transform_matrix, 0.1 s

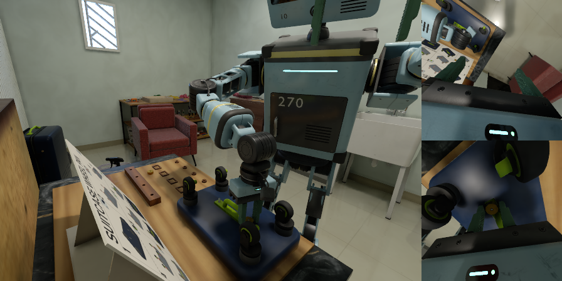R 496 -29 74, 0 0 -100, 83 -56 0, 33. L 485 117 513, 0 0 -100, 0 100 0, 110. Base. Camera 927 125 439, -79 -53 -31, -56 83 3
right matrix: 0.562 0.827 -0.001 0.496 0.827 -0.562 -0.001 -0.029 -0.001 0.000 -1.000 0.074; gripper: 0.033
left matrix: -1.000 -0.002 0.001 0.485 -0.002 1.000 -0.002 0.117 -0.001 -0.002 -1.000 0.513; gripper: 0.110
base: 0.000 0.000 0.000

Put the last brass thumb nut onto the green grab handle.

right matrix: 0.563 0.826 -0.002 0.496 0.826 -0.563 -0.001 -0.029 -0.002 -0.001 -1.000 0.085
left matrix: -1.000 -0.002 0.001 0.484 -0.002 1.000 -0.002 0.117 -0.001 -0.002 -1.000 0.513
